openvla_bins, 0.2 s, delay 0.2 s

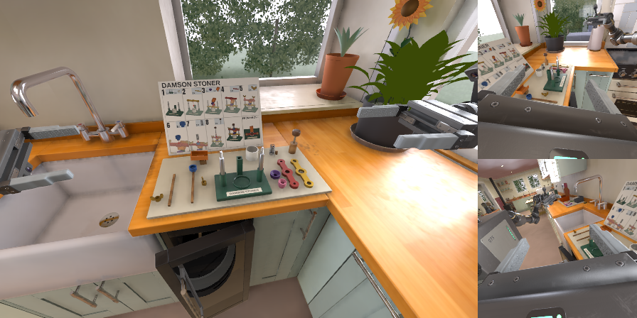R 266 -63 322, -100 3 7, 4 -60 80, 110. L -346 -16 350, 91 -20 37, 38 77 -52, 110. Base. Camera 511, 0 -79 -61

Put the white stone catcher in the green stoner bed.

128 128 128 128 128 128 255 128 128 128 128 128 128 255 150 129 141
